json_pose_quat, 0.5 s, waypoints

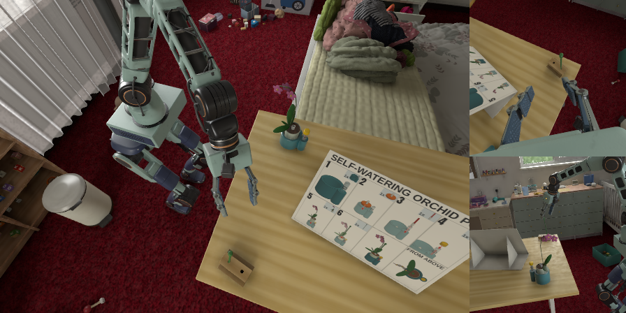R 518 -279 255, 27 -38 -89, -75 -66 6, 72. Base. Camera 606 -459 852, -21 45 -87, 94 35 -5
{"arm": {"position": [0.518, -0.279, 0.255], "rotation": [0.122, 0.889, -0.391, 0.206], "gripper": 0.072}, "base": [0.000, 0.000, 0.000]}

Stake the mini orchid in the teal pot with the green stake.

{"arm": {"position": [0.528, -0.382, 0.257], "rotation": [0.094, 0.913, -0.368, 0.152]}}
